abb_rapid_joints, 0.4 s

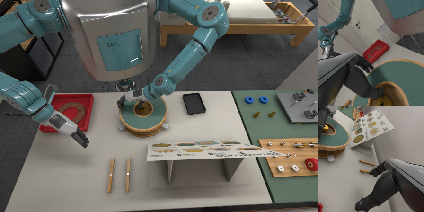R joints 69 77 -75 121 72 -48 13, 440 -287 143, 0 0 -100, 83 56 0, 84, tips 15 -3 124, 21 93 128, 4 98 125. L joints 105 15 -130 98 -8 24 84, 357 -47 99, -8 -21 -97, 32 92 -23, 59, tips 18 -12 125, 24 -86 125, 6 -86 125. Torso joints 347. Base. Camera 789 -115 736, -50 25 -83, 40 92 3
T_ROB_R: MoveAbsJ [69.4,77.0,-74.8,121.2,71.8,-47.9,13.1], vmax, fine, tool0;
T_ROB_R: g_MoveTo 83.6;
T_ROB_R: Set_thumb [15.2,-3.5,124.3];
T_ROB_R: Set_index [20.9,92.7,127.8];
T_ROB_R: Set_middle [4.1,97.6,125.2];
T_ROB_L: MoveAbsJ [104.8,14.7,-130.2,98.4,-8.3,23.9,83.9], vmax, fine, tool0;
T_ROB_L: g_MoveTo 59.5;
T_ROB_L: Set_thumb [17.7,-11.7,124.8];
T_ROB_L: Set_index [23.8,-86.2,125.3];
T_ROB_L: Set_middle [6.4,-86.2,125.3];
Set_torso [346.9];
Set_base [0.0,0.0,0.0];

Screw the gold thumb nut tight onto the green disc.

T_ROB_R: MoveAbsJ [69.5,76.8,-74.8,121.0,71.9,-47.9,13.0], vmax, fine, tool0;
T_ROB_R: g_MoveTo 84.1;
T_ROB_R: Set_thumb [15.1,-3.7,124.3];
T_ROB_R: Set_index [21.0,97.8,125.8];
T_ROB_R: Set_middle [4.0,98.0,125.3];
T_ROB_L: MoveAbsJ [105.2,17.5,-131.1,101.2,-9.1,23.4,82.9], vmax, fine, tool0;
T_ROB_L: g_MoveTo 77.4;
T_ROB_L: Set_thumb [15.3,5.7,122.9];
T_ROB_L: Set_index [23.7,-86.4,125.3];
T_ROB_L: Set_middle [6.4,-86.4,125.4];
Set_base [0.0,0.2,0.0];
